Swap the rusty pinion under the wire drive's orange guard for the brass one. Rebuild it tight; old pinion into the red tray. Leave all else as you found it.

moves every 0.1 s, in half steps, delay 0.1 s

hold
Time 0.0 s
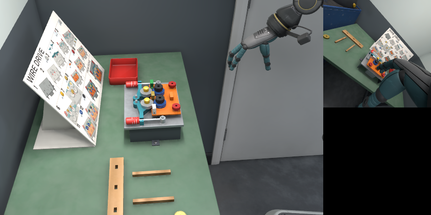C542 R565629435500600500400500507080t513490603i520589604m505590605e664574409

hold
Ri501500500
Rm501500500
Ri502500500m502500500
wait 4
R499502498500504500500i500499500
R497512482500526500500t500506501i500491501m500494500
R496524463500552500500t500511501i500486501m500488500
R495536445500578500500t500512501i500486501m500488500
R494544432500594500500t500512500i500488500m500488500
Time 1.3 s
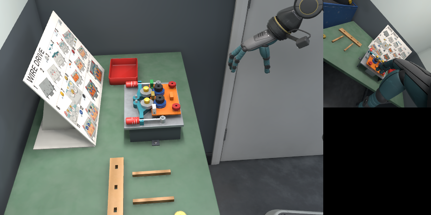C542 R564632432501600500402501522070t513497605i520578605m505582605e665574407

R492546425500606500500t500511500i500489500m500488500
R492544425501618502500t500512500i500490500m500488500
R492540425503632503500t500506500i500495500m500490500
R493534428505644505500t500504500i500497500m500495500
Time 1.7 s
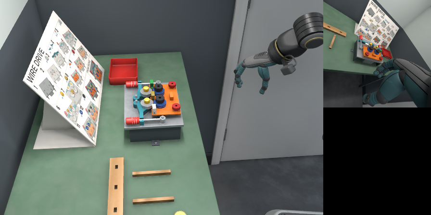C542 R564639420503600499429503570044t513510605i520565606m505568605e658574406

R497526431505656505500t500503500m500497500
R501520438503662503500t500504500
R505516443504662501500i500497500m500497500
R507514452502644499500t501518496i499490498m500490497
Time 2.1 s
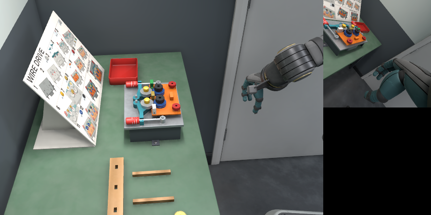C542 R563643410499600498502502600037t513514605i520564606m505564605e635580409

R506510462503616497500t500501500i500499500m500500499e404556496
R505506474503578497500i500502500m500502500
hold
R503500497501520498500
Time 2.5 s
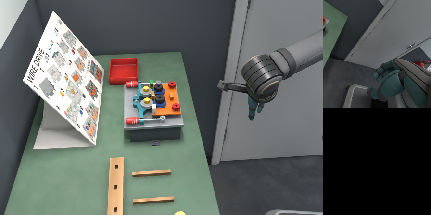C542 R564645404500600500558500581031t513518604i520561605m505562604e623587408

R502500501
hold
hold
hold
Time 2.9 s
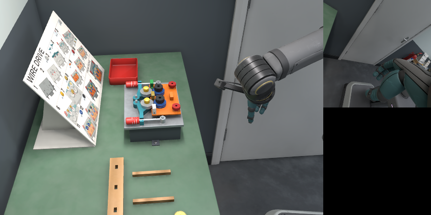C542 R565645403500600500563500578034t513516605i520563605m505563605e623587408

B503497501
B509491503
B518483506
B526475508
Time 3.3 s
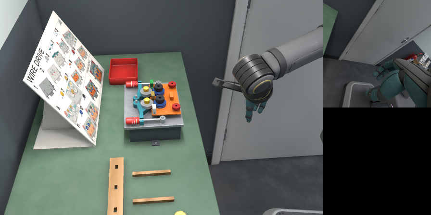C542 R562645406500600500562500579034t513516605i520563605m505563605e619587411

B532468511
B538463513
B543459514
B546455515
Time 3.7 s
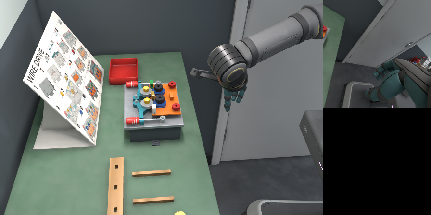C542 R547645418500600500559500581034t513516605i520563605m505563605e605587425

B548453516
B549453517
B549453516
B547455515
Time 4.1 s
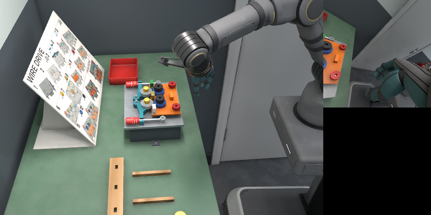C542 R527645433500600500555500583034t513516605i520563605m505563605e584587443

B543459514
B537464513
B531469511
B524476508
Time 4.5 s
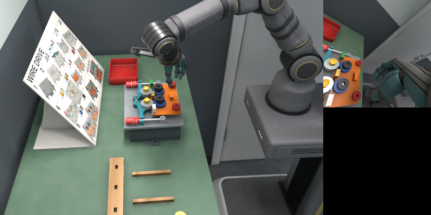C542 R510645444500600500552500585034t513516605i520563605m505563605e568587456

B517483505
B509491503
hold
hold
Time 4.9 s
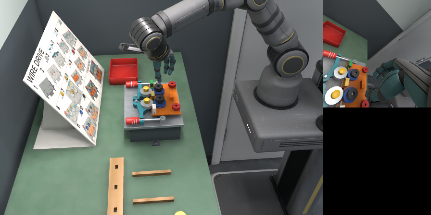C542 R506645447500600500551500586034t513516605i520563605m505563605e563587460

hold
hold
hold
R499506502
R499518502e500518500
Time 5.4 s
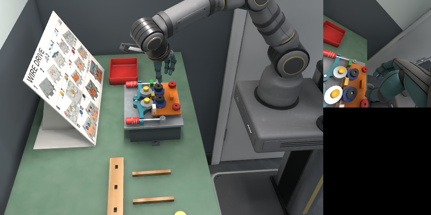C542 R506645447500600500551500586034t513516605i520563605m505563605e563587460

R499536502e500536500
R500548500e500552500
R500546500e500550500
R500532500e500536500
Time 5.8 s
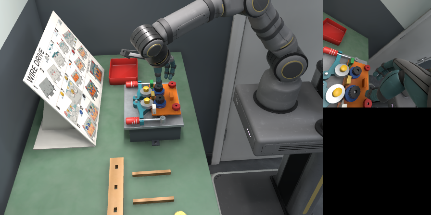C542 R506651447500600500551500586034t513516605i520563605m505563605e563594460

R499516502
hold
hold
hold
B502500500
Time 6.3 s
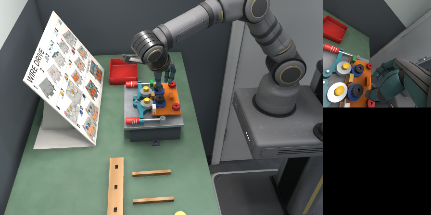C542 R506653447500600500551500586034t513516605i520563605m505563605e563596460

B507502502
B512504503
B511503503
hold
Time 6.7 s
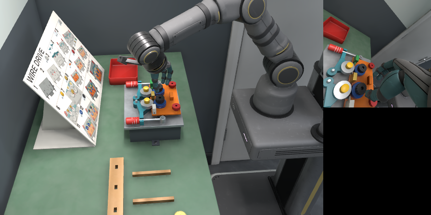C542 R502654445500600500550500586034t513516605i520563605m505563605e559596458

hold
hold
hold
R499500502500506500500
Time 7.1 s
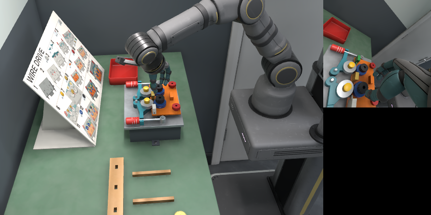C542 R502653445500600500550500586034t513516605i520563605m505563605e559596458

R499506502500536500500e486512492
R501516502500566500500e476522481
R502536501500574500500e473526476
R500552500500564500500e477524477
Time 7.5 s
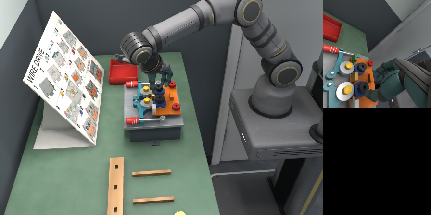C542 R502656445500600500570500571034t513516605i520563605m505563605e557598456

R500556500500542500500e485518479
R499550502e491512481
R499536502
hold
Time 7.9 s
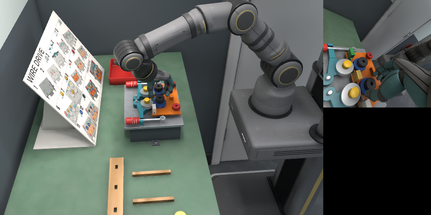C542 R502664445500600500582500557034t513516605i520563605m505563605e554601453

hold
hold
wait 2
Rt500506500i500495500m500496500
hold
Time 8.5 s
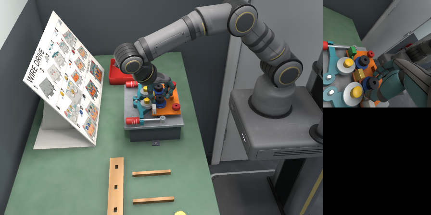C542 R502665445500600500582500557034t513516605i520563605m505563605e554601453

Ri500495500m500496500
Rt500505500i500495500m500496500
Rt500499500i500499500m500496500
Rt500499500m500498500
Rt501513496i499493498m500495498
R500500500500496500500t503527491i499487496m500490496
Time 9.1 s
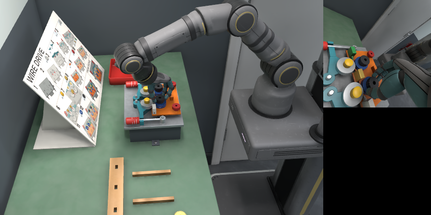C542 R503665445500600500582500557024t513520605i520558605m505557605e554601453

R500500500500470500500t504535485i498482494m499485493
R500500500500442500500m499485493
R499498502498418499500i497482494m499484494
R499498502500406500500m500485494
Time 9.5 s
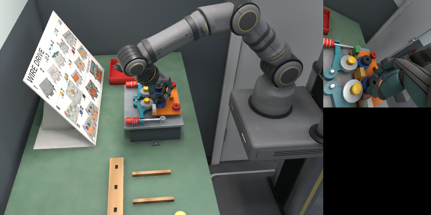C542 R503665445500600500567500574020t515524604i520557605m504556604e557599452

R499498502500400500500t501532485
R499500504500398500500t498531486i498481493
R496498505500396500500
R495498505500402500500t492530486i499480493m501488494
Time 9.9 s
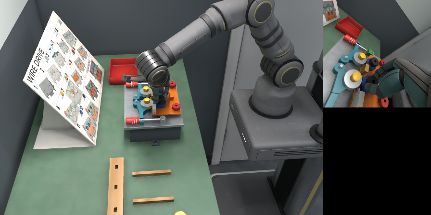C542 R503665445500600500521500598018t522524604i518557605m504554604e566592453

R493498502500426500500
Rt491531485
R498500501
Rt498531486i498483494
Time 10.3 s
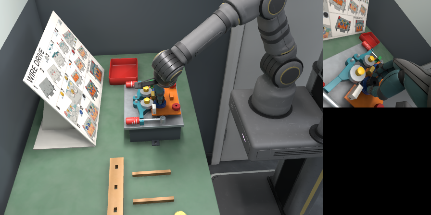C542 R502665445501600500489500599020t511523604i520556605m505556605e571589454

hold
Rt503531486m500484493
R501498502500492500500t504529488i497485495m500485494
R501498502500452500500t504526490i497487496m500486495
